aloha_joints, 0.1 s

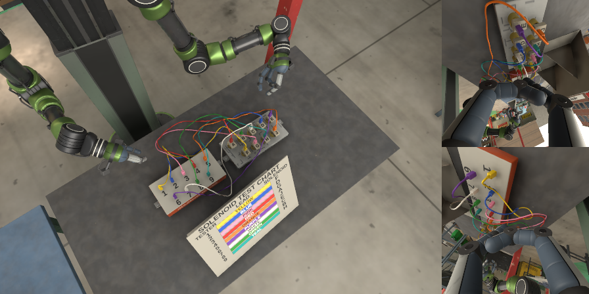R joints -16 -24 135 37 -57 168, 362 -11 1008, 7 52 -85, -82 -46 -35, 0, tips 0 -19 145, 12 -21 98, -12 18 146. L joints 76 12 96 76 -107 138, 329 536 1015, 35 -58 -74, 91 2 41, 1, tips 0 19 145, 12 22 98, -12 -19 146. Torso joints 698. Base. Camera 806 76 1979, -33 18 -93, 46 89 1
[1.333, 0.215, 1.671, 1.335, -1.871, 2.409, 0.00, 0.000, 0.019, 0.145, 0.012, 0.022, 0.098, -0.012, -0.019, 0.146, -0.281, -0.413, 2.362, 0.646, -0.998, 2.924, 0.00, 0.000, -0.019, 0.145, 0.012, -0.021, 0.098, -0.012, 0.018, 0.146, 0.698, 0.000, 0.000, 0.000]

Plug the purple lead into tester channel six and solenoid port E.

[1.336, 0.207, 1.679, 1.337, -1.875, 2.411, 0.00, 0.000, 0.019, 0.145, 0.012, 0.021, 0.097, -0.012, -0.019, 0.146, -0.290, -0.425, 2.372, 0.634, -0.995, 2.937, 0.00, 0.000, -0.019, 0.145, 0.012, -0.021, 0.098, -0.012, 0.018, 0.146, 0.698, 0.000, 0.000, 0.000]
